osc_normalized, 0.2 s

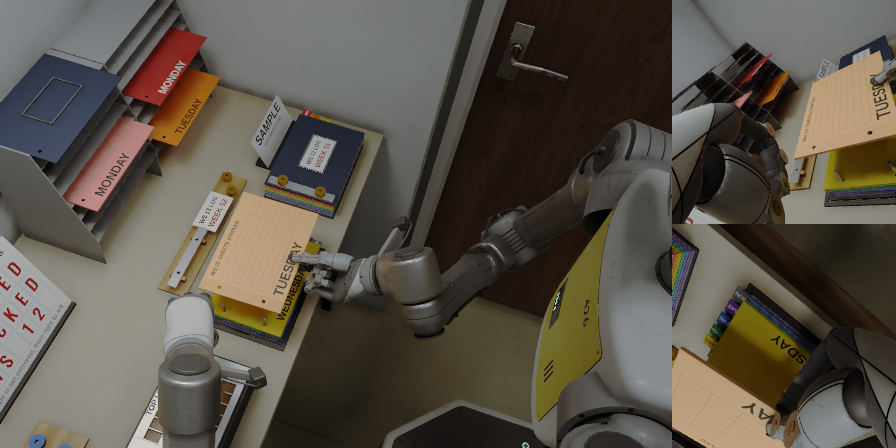R 532 -106 118, 100 0 -3, -3 -5 -100, 0, tips 18 44 134, 18 57 135, 7 48 68, -11 47 60. L 618 90 161, 13 -23 -96, -49 83 -27, 0, tips 25 -68 94, 24 -59 110, 6 -43 69, -11 -41 63. Base. Camera 346 483 1128, 12 -56 -82, -95 -31 8

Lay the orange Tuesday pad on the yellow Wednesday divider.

[-0.035, 0.008, -0.125, -0.010, -0.002, -0.006, 1.00, 0.000, 0.000, 0.000, 0.000, 0.000, 0.000, 0.000, 0.000, 0.000, 0.000, 0.000, 0.000, 0.000, 0.000, 0.000, 0.000, 0.000, 0.000, 1.00, 0.000, 0.000, 0.000, 0.000, 0.000, 0.000, 0.000, 0.000, 0.000, 0.000, 0.000, 0.000, 0.000, 0.000, 0.000]
